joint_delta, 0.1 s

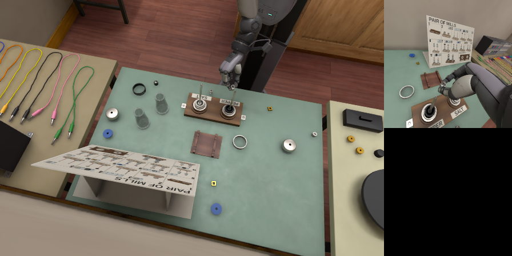R joints 150 1 38 125 66 38 -10, 469 49 225, 25 43 -87, 87 -50 1, 3, tips 13 28 104, 14 50 106, 6 36 55, -8 31 51. Torso joints 809. Base. Camera 943 168 897, -35 -21 -91, -54 84 2

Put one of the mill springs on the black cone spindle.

R508486525513517514514498t501509497i501491497m500500500r500500500 B500500500
